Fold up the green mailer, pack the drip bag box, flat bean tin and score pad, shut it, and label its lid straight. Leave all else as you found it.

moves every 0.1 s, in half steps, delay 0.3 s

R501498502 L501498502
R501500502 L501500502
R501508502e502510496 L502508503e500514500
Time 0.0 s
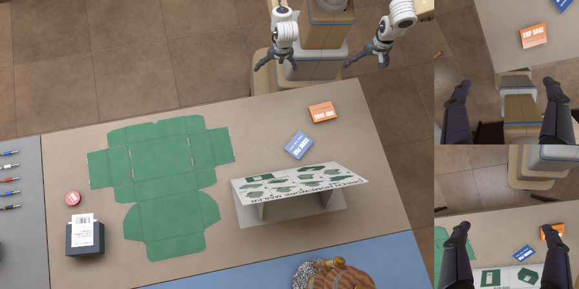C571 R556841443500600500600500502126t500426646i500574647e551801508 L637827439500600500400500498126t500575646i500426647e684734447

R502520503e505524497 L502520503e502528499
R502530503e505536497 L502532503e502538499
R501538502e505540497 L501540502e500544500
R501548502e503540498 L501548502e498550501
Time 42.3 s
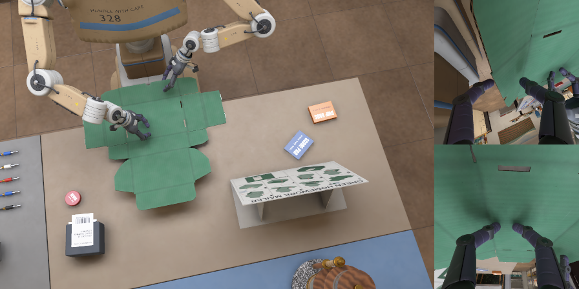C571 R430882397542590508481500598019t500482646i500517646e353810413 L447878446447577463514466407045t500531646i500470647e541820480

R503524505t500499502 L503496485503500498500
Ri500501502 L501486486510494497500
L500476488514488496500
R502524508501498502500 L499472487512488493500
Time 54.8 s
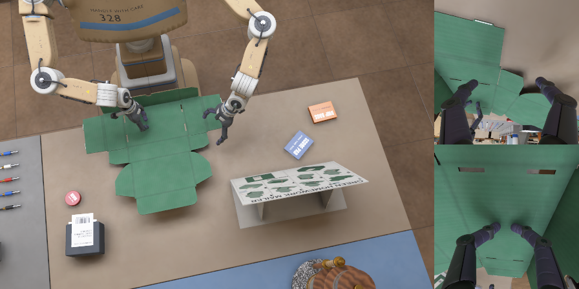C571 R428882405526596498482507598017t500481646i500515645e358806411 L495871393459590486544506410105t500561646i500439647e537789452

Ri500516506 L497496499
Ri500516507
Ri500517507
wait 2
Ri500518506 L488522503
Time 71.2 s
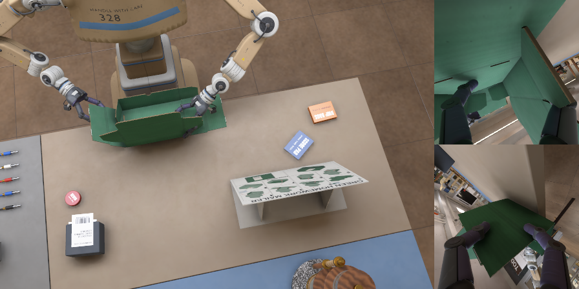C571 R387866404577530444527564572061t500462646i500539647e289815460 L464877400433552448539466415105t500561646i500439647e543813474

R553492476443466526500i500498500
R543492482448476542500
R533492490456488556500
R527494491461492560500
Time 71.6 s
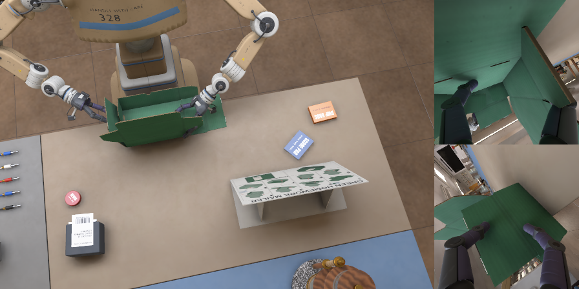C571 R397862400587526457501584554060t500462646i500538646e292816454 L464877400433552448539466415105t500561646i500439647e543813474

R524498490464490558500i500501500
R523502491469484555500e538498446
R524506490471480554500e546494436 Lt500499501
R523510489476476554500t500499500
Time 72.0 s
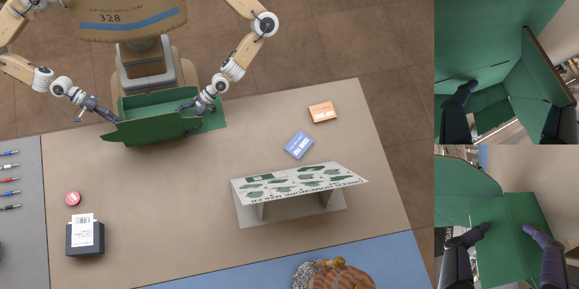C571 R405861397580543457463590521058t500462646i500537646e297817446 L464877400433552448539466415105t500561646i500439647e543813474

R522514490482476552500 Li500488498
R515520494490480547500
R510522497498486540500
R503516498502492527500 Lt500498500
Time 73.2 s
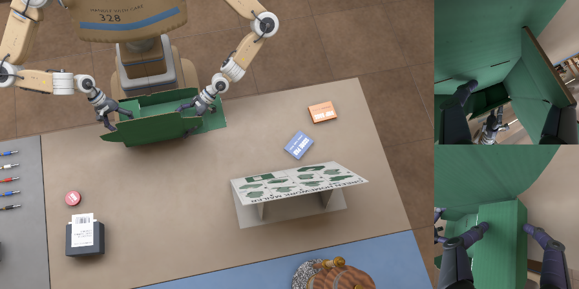C571 R411866393551576459414547481061t500460646i500537646e319813422 L463877400433552448539465415105t500561646i500439646e543813474

R500526504489504537500t500499500i500495500e615468463 Li500489499
R500526504489504537500i500495500e622446464
R498526504491504533500t500507499i500493498e614438473
R493524500492504526500e590450487
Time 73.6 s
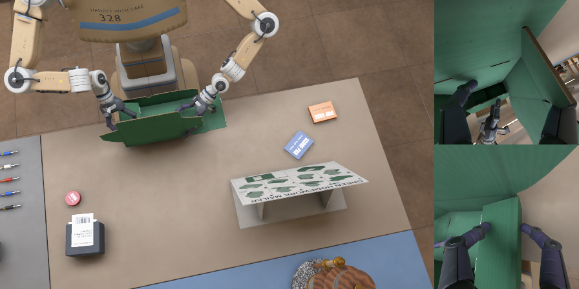C571 R412870393533582453406526479051t500464646i500532646e336811414 L463877400433552448539465415105t500561646i500439646e543813474

R491520501496504514500t500509499i500494499e553468495
R491518501500502507500t500507499i500494499e521486497
R491516501t500505500i500494500e504498500 Lt500498501
R491512501t500504500i500493499e499496498
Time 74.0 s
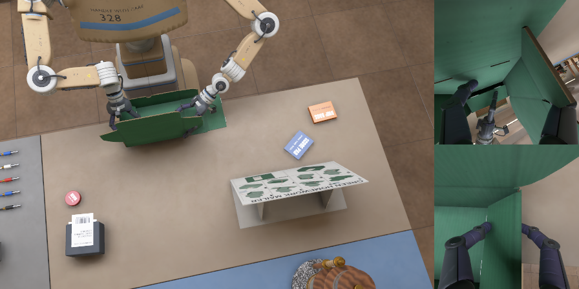C571 R411876393513583445402501479042t500467645i500526645e359798409 L464877400432552448539466415105t500561646i500440647e543813474

R491510501t500505500i500493499e499494498
R491508501t500507499i500492498e499494498
R492504502t500508499i500492498e501490497
R492500502t500508499i500491498e502486496
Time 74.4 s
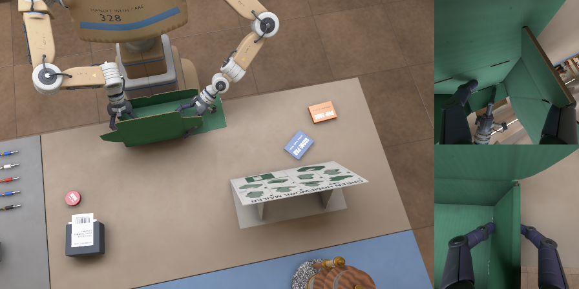C571 R410879393511583445402500480032t500472645i500521645e360797409 L464877400432552448539465415105t500561646i500439647e543813474

R494498501t500509498i500491498e502486496
R491498501t500511497i500490497e502486496
R491498501t500513496i500488496e502486496
R491498501t500514496i500488496e502486496 Lt500498500i500490498
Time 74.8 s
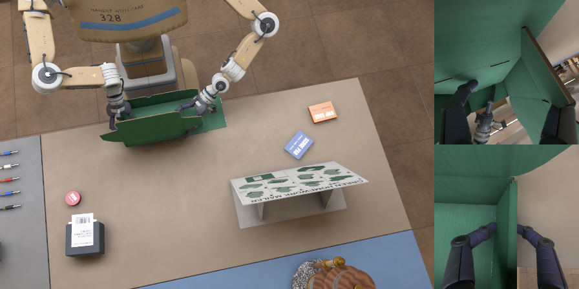C571 R409880393511583445402500480024t500475645i500516644e360795408 L464877400432552448539465415105t500561646i500439647e543813474

R491496501t500515496i500488496
Rt500516495i500487495
R495496499t500517494i500486494 Lt500499500
R495494499t500518494i500485494
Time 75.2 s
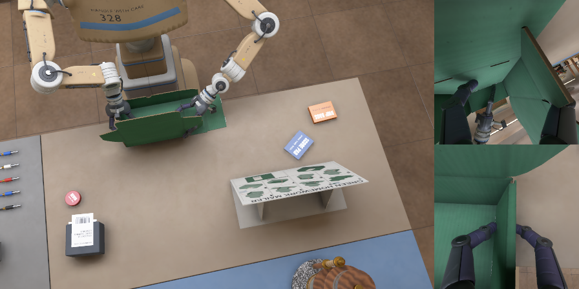C571 R408880393511583445402500480022t500475645i500514644e361792408 L463877400432552448539465415105t500561646i500439647e543813474

Rt500519494i500484493
Rt500520493i500483492
Ri500482491
Rt500520492i500480490
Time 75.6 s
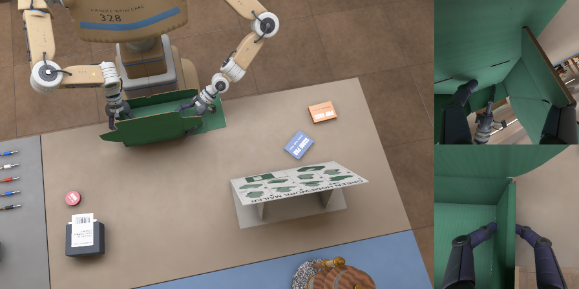C571 R408879393511583446402500480021t500476645i500513645e361792407 L463877400432552448539466415104t500560646i500439647e543813474

Rt500522491i500477489 Lt500499500
Rt500522491i500476488
Rt500521491i500476488 Lt500500501
Rt500519492i500476488
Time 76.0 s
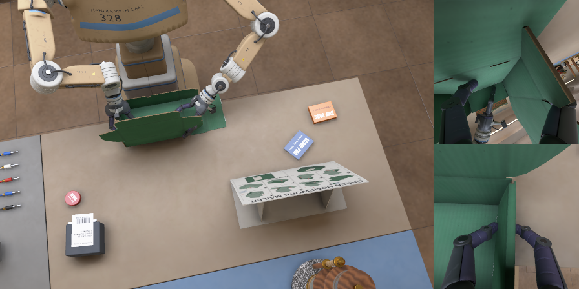C571 R408879393511583446402500480017t500479645i500513645e361792407 L463877400432552448539466415105t500561646i500439647e543813474

Rt500510497i500480491
Rt500513495i500476487 Lt500499500
R499494503t500515493i500471484 Lt500498500
Rt500517491i500470481
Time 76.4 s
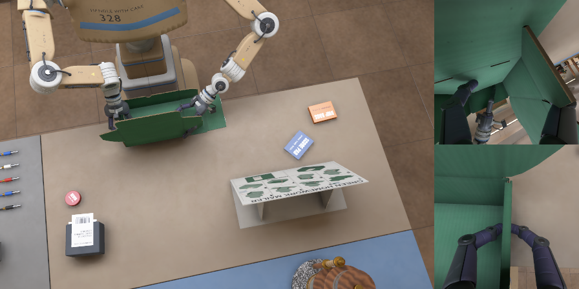C571 R407879392511583445402499480004t500489642i500509644e361792407 L463877400432552448539466415106t500562646i500439647e543813474

Rt500520490i500467480 Lt500498500
Rt500521489i500466478 Lt500498500
hold
Rt500522488i500464476
R499496503497500499500t500522487i500463475
R500500504488500495500
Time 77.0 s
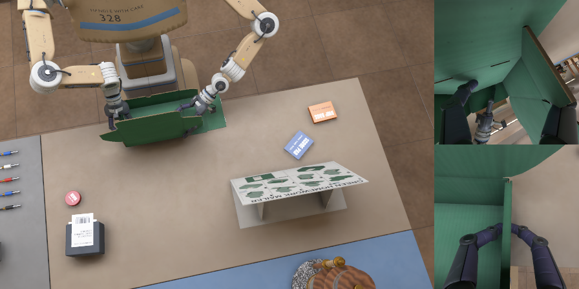C571 R407879392511583445402499480003t500489643i500508645e361792407 L463877400432552448540466415105t500561646i500439647e543813474

R499504505478500494500e534514510
R500506507475500494500e552514518
R500508507476500495500e557516518
R499512505484500496500e543516519
R500512504489500497500e530516515
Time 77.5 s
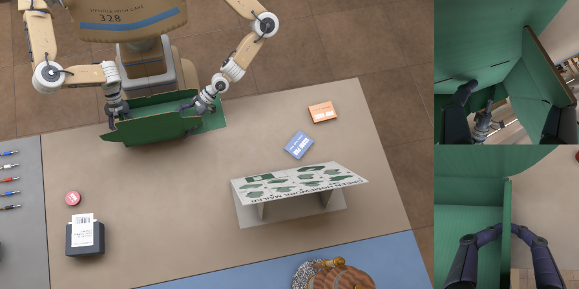C571 R407880392513576437402500480002t500489643i500508645e367794409 L463877400432552448539466415105t500561646i500440647e543813474

R500512504 Lt500499501
hold
hold
R500506504500500500500t500516492i500472484
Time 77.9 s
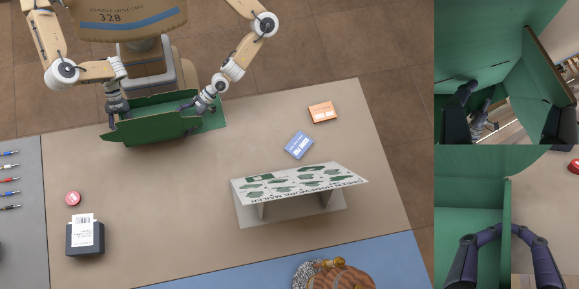C571 R407880392515569430402500480002t500489643i500508645e373795411 L463877400432552448540465415105t500561646i500440647e543813474

R502498503503500501500t500505498i500491497
R502496503504500500500t500499500i500501500
R502494503505500501500t500497500i500503500
R501494502505500501500t500495500i500503499
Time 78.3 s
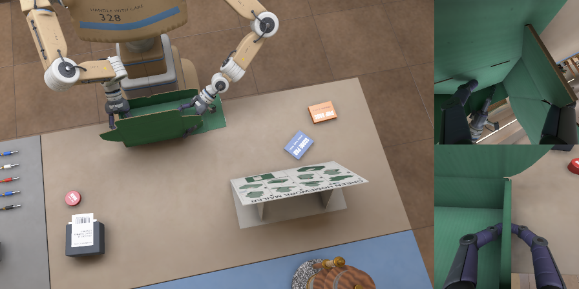C571 R407880392514571431402500480003t500489643i500509645e372794411 L463877400432552447540465415105t500561646i500440647e543813474

R499488503504500500500 Lt500499500
R499452505t500499500e517446497
R501418509t500501500e543402503
R512408512503500501500e550380515
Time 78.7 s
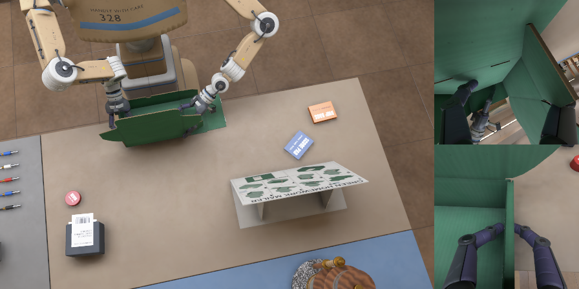C571 R408879393513574434402499480011t500486643i500514646e371792410 L463877400432552447540465415105t500561646i500440647e543813474

R528418516505500501500t500501500e548386527
R554460522511500503500e544436528
R571512523515502505500t500499501i500501500e537498520
R560554516512502505500t500496502i500504501e528554509
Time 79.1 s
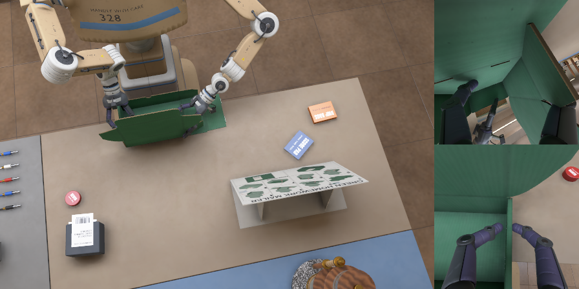C571 R409865394514575435402501480016t500485643i500518646e378774411 L463877400432552447540465415105t500561646i500440647e543813474

R537578511507500500500t500495502i500505501e513582502 Lt500499500
R518582508i500504501e498590497 Li500489498
R507572505t500497501e491584501
R501556502e486568499
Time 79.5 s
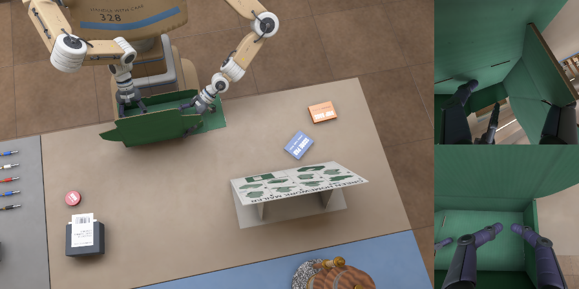C571 R422866398511580442402499481015t500485644i500516645e386771416 L463877400432552447540465415105t500561646i500440647e543813474

R497540502e483550498
R497522502e487528498
Rt500498501e493518500
Rt500501500i500497500
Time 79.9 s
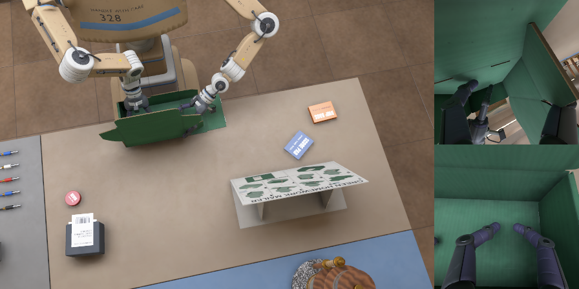C571 R425882399511581443402500481022t500480646i500519646e386788416 L463877400432552447540465415104t500561646i500440647e543813474

Rt500505499i500491498
Rt500510497i500484495 L500518504498500492500i500500499
Rt500514495i500478492 L511508503509506495500i500510500
L523496500520514495500i500511500
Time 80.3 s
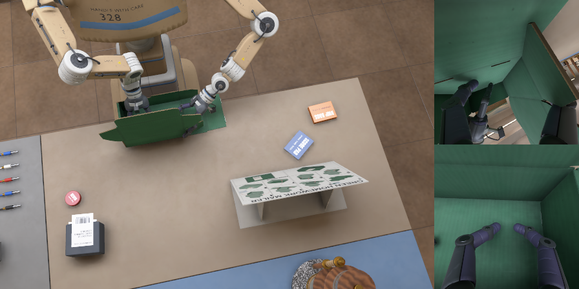C571 R425882399512580442402501480022t500481645i500520645e384791415 L463877400432552447540465415104t500561646i500440647e543813474

R486516504t500494503i500512505 L529480497529518497500i500513500
Rt500491505 L529470497532516500500t500500501i500512500
Rt500488506 L522474499526510501500t500499500i500508500
Rt500488506i500512504 L511484498514506501500t500483500i500520498
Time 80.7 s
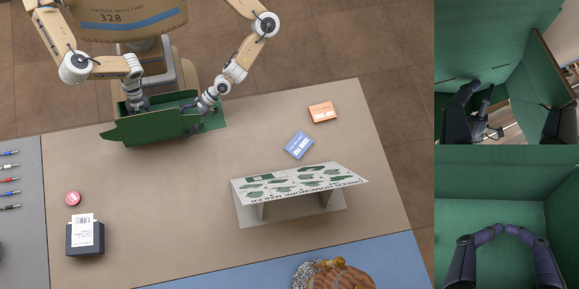C571 R426883399514580442402502480000t500487642i500502639e384791415 L466878400431557455535472411097t500561646i500447646e543810471

Rt500487505i500511504 Lt500492499i500505500
Rt500487505i500512504 L500498500t500487499
R498498501500500500500t500486505i500513504 L498498501t500492500i500496501
Rt500485505i500514504 Lt500490500
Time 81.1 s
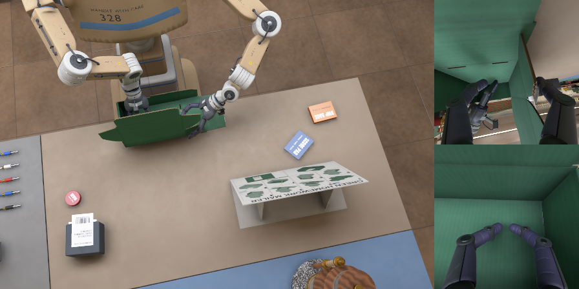C571 R425882399513580442402502480011t500485644i500513644e383791415 L470873400427562472528489405081t500557647i500460646e543804465

Rt500488503i500511503 Lt500498500i500509499
Rt500493502i500508502 Lt500485498i500527494
Rt500495501 Lt500473493i500542484
Rt500497501 Lt500498500i500491501
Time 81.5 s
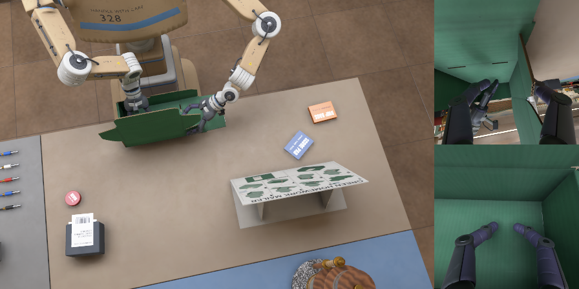C571 R425882399514580442402502480029t500475648i500521647e384790415 L470874400427563472527489404062t500541646i500462647e543804465

R497510502t500499500i500505501 L504492502507502500500t500506501
R496516500t500501500i500503501 L513484502517502502500t500515503i500470508
R496518500t500502499 L522482501524494502500t500507501
R496518500t500503499i500501501 L524486505529484502500t500502500
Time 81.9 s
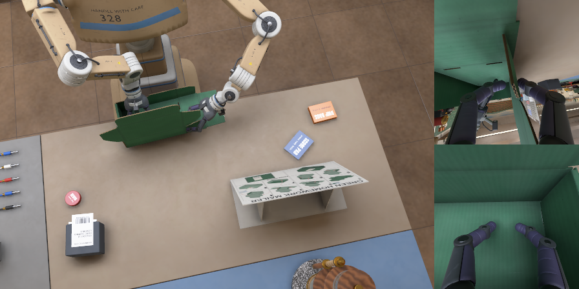C571 R426881399514580442402502480034t500472648i500523647e384790415 L470873400427563472528489404017t500526643i500492638e543804465

Rt500504499i500500502 L525488506527476503500t500499500
Rt500505499i500499502 L518492508523472503500
Rt500506499i500498502 L512494509520470502500
Rt500508499i500497502 L507492508520470502500
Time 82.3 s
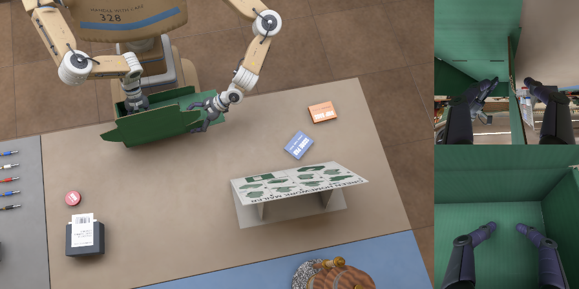C571 R426882399514580441402502480035t500473647i500525646e384791415 L475871401427565479532505406060t500540646i500463646e543800464

Rt500509499i500496502 L501492509518470503500
Ri500495502 L494492510518468503500
Rt500508498i500495501 L490492511517468506500
Rt500507498i500494501 L489494509517468506500
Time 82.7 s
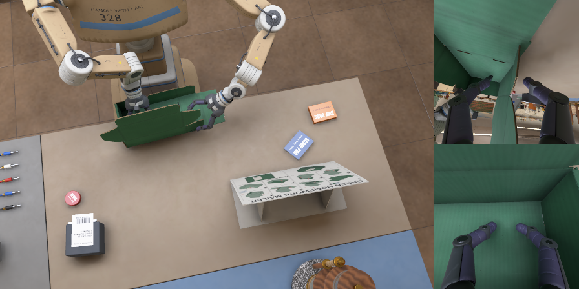C571 R426882399513580441402502480034t500474647i500525647e384791415 L478869402431568474552521417059t500539646i500462646e546800468

L481494516515468505500
Ri500494502 L471494522510470506500
L457494525507470505500
Rt500501500 L443494526507468505500
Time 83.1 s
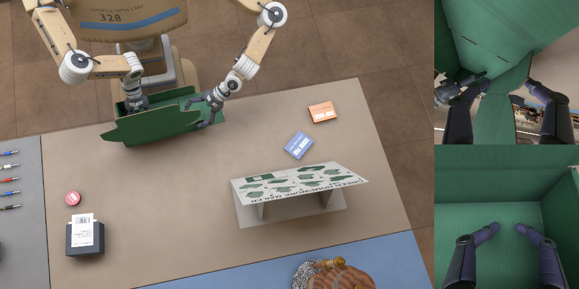C571 R425882399512580441402501480025t500481646i500523646e384791415 L477868404436569467569533435059t500539646i500462646e548802472

Rt500499500i500495502 L432494514508470507500
Rt500498500 L424494500508470507500t500498500
Rt500497500i500495501 L423494480507472508500e457526451
Rt500497501 L430494464507474508500t500497500e450524446
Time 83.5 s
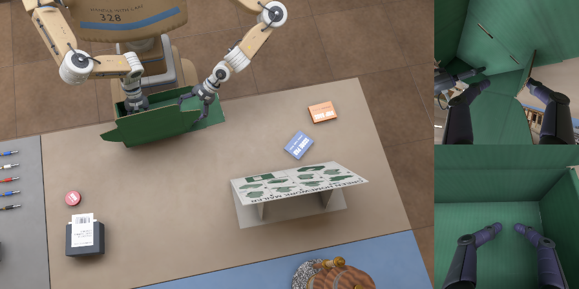C571 R425882399512580441402500480020t500484645i500521646e385791416 L469868408442570457580540456061t500540646i500462646e548805475

Rt500497501 L446496455508474509500e449522453
Rt500497501 L460496451506472510500e456520463
Rt500496501 L477496460502478508500
L490496478502488503500
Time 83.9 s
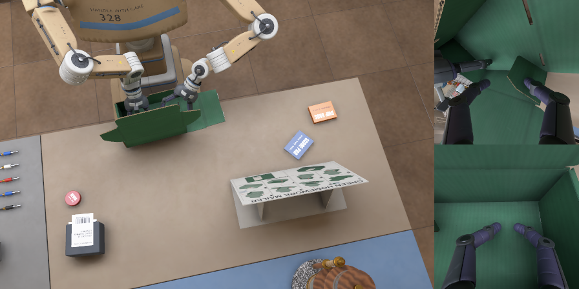C571 R425882399511580441402499481021t500482645i500520646e385791416 L453867403449569449585548479060t500539646i500462646e537812464

Rt500496502i500496502 L505498509499504498500
Rt500495502 L522498538493522492500
L544502555491532489500
L563502556491534489500
